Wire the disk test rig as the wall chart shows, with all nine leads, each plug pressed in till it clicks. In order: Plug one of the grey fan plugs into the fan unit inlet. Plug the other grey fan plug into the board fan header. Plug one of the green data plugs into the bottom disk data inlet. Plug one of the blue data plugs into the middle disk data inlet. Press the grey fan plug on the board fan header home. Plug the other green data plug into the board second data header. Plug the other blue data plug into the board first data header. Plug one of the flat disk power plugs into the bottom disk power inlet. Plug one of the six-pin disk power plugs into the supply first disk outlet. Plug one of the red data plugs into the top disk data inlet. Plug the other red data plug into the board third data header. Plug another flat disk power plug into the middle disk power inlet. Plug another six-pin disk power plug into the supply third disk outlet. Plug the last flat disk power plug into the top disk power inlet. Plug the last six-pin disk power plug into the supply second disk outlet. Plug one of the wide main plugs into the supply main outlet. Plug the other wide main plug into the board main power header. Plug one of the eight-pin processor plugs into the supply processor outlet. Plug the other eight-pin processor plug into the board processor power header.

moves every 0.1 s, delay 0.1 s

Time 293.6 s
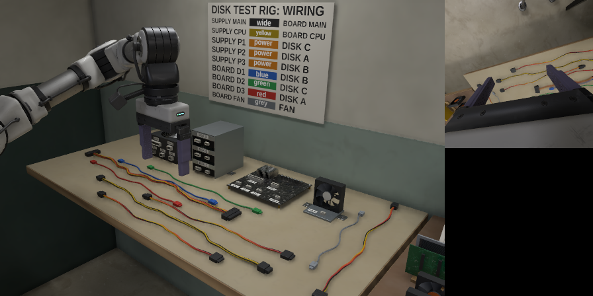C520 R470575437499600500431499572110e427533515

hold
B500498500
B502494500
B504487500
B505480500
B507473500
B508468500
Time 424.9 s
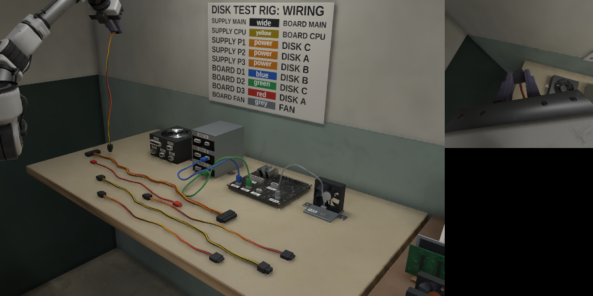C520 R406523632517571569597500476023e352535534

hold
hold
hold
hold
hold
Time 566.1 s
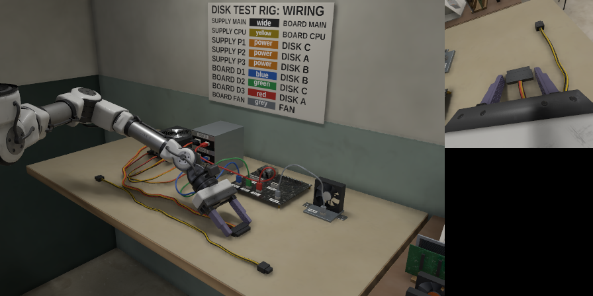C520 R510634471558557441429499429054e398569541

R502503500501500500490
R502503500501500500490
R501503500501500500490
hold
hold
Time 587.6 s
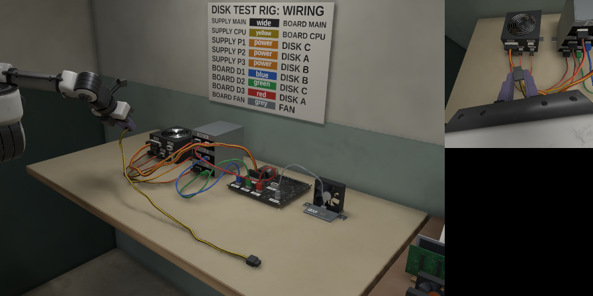C520 R429598564537571560585500448020e319548518

R531551530500515499500
R530546531500508499500
R526537529
R521525523
R515516517
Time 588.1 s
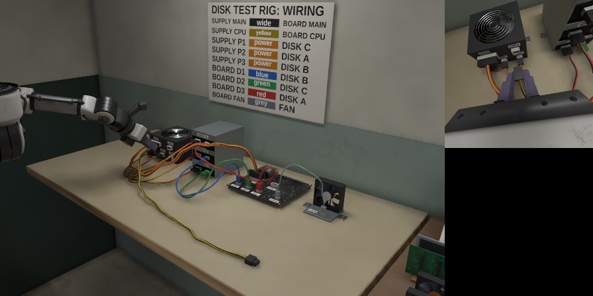C520 R444618578548571552574500433020e329562528

R509508509
hold
hold
hold
hold
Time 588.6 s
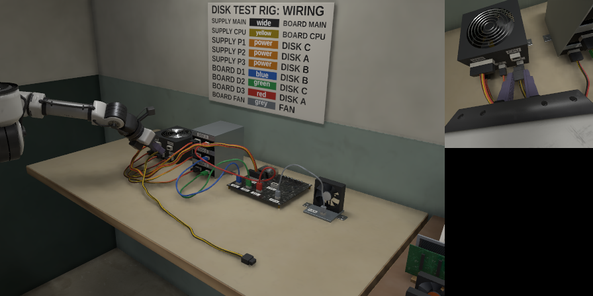C520 R447621581548571552574500433020e332563530

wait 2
R503500504499501500500
R506500508
R507500509499501501500
R507500507
R506499506
R505500506
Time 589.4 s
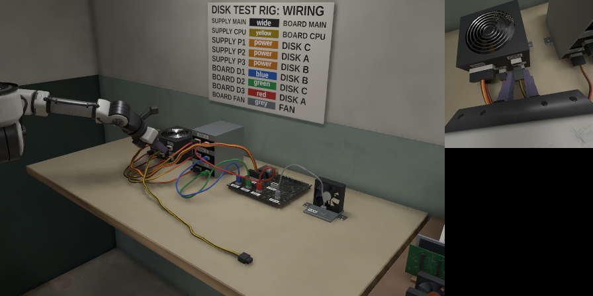C520 R450622584548572551573499432020e336562532

R506500508
R508502509
R509503511
R509504511
R507504509
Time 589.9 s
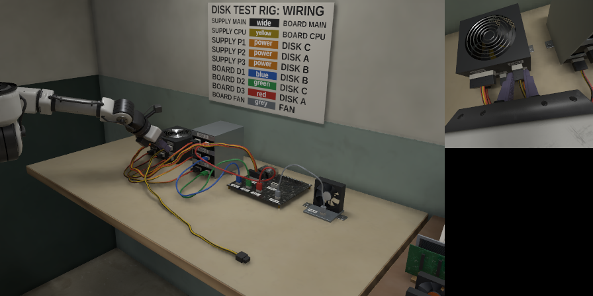C520 R452621587547572550573499432020e338561533

R506504508
R503503504
R500501501
R500501500
R500501500
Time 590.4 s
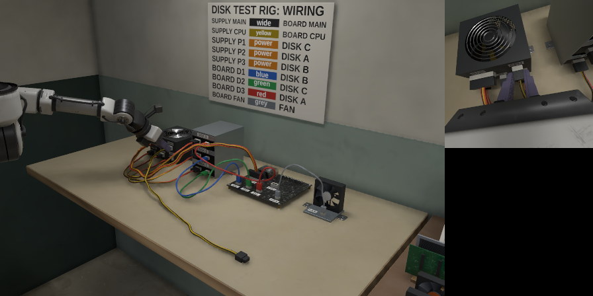C520 R452621587548572551573500432020e338562533

hold
hold
R500501500500500500510
R500501500500500500509
hold
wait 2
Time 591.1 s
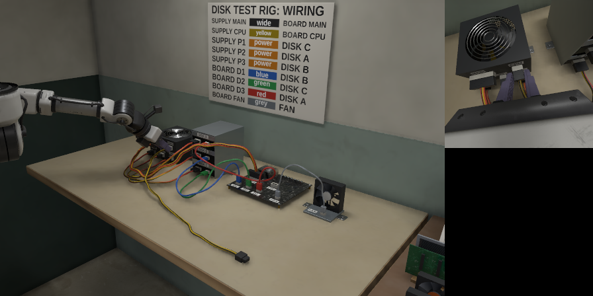C520 R452622587548571551573500432029e338562533

hold
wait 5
R495490494
R489479488500499500500
R482466481500497500500
R479460477500493500500
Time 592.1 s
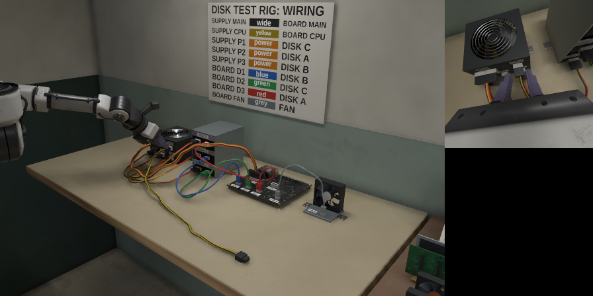C520 R448614583547571552574500433029e333557530

R483457476500483499500
R490460476500474499500
R500468474501467499500
R507476472501465500500
R514483469501464500500e567477524
